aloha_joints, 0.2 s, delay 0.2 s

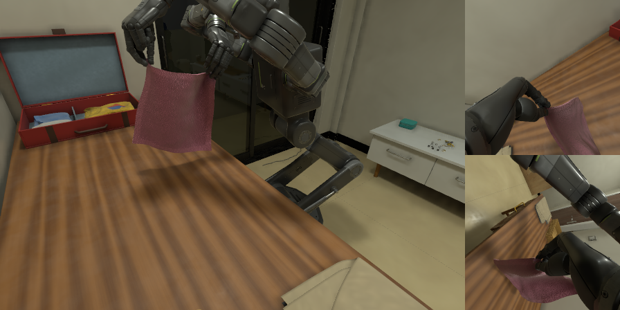R joints 128 11 -81 104 101 -52 -17, 376 162 286, 46 18 -87, -33 95 2, 0, tips 15 37 126, 22 53 126, 4 50 128, -12 47 121, -27 49 109. L joints 133 38 -85 80 80 -102 58, 576 241 355, -4 -2 -100, -93 -36 4, 0, tips 11 -37 126, 24 -48 125, 7 -54 127, -10 -43 56, -22 -42 51. Torso joints 173. Base. Camera 577 960 471, -27 -82 -51, -95 31 0
[2.313, 0.655, -1.490, 1.390, 1.395, -1.776, 1.019, 0.00, 0.011, -0.037, 0.126, 0.024, -0.048, 0.125, 0.007, -0.054, 0.127, -0.010, -0.043, 0.056, -0.022, -0.042, 0.051, 2.238, 0.200, -1.414, 1.818, 1.770, -0.916, -0.293, 0.00, 0.015, 0.037, 0.126, 0.022, 0.053, 0.126, 0.004, 0.050, 0.128, -0.012, 0.047, 0.121, -0.027, 0.049, 0.109, 0.173, 0.000, 0.000, 0.000]

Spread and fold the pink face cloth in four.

[2.276, 0.744, -1.484, 1.514, 1.388, -1.758, 1.049, 0.00, 0.016, -0.056, 0.120, 0.022, -0.044, 0.123, 0.006, -0.045, 0.122, -0.010, -0.044, 0.056, -0.022, -0.042, 0.051, 2.287, 0.089, -1.365, 1.696, 1.900, -1.015, -0.200, 0.00, 0.016, 0.055, 0.120, 0.021, 0.044, 0.123, 0.004, 0.043, 0.124, -0.012, 0.047, 0.121, -0.027, 0.049, 0.109, 0.173, 0.000, 0.000, 0.000]
